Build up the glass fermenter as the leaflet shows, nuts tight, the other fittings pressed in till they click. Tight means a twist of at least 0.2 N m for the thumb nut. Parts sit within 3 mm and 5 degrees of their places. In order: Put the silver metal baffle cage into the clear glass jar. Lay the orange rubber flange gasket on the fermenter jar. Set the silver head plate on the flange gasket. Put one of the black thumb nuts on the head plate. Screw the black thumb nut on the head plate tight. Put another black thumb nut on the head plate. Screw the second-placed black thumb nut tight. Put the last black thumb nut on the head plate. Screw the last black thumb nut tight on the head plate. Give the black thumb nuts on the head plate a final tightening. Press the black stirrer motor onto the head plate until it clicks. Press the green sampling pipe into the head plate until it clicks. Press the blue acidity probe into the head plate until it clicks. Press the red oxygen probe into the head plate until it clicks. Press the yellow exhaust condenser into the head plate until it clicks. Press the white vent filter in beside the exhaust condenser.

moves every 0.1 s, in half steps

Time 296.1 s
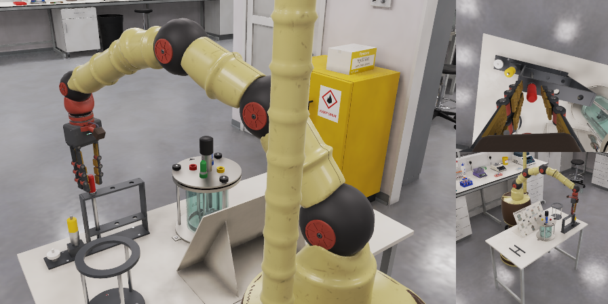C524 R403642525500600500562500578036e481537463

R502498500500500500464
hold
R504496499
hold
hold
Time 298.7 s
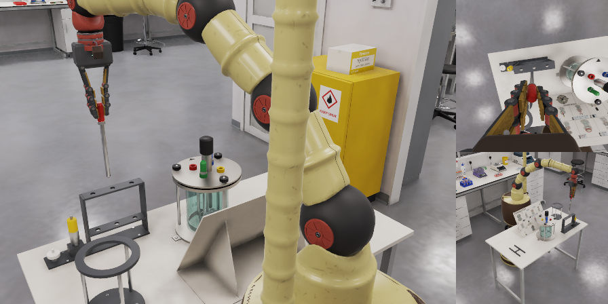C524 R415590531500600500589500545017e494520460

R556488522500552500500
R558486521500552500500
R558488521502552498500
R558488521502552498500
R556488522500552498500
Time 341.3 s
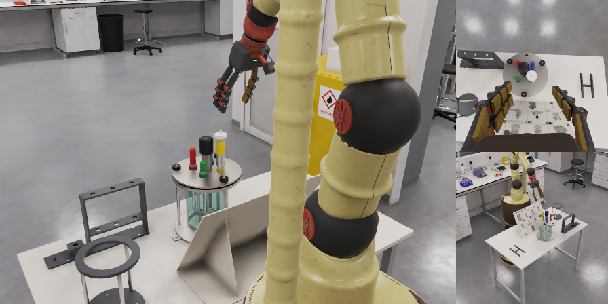C524 R505586538475590535577497564080e548496417

hold
hold
hold
hold
hold
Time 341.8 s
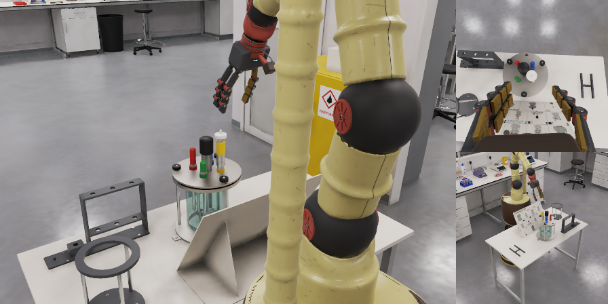C524 R505586538475590535577497564080e548495417

done
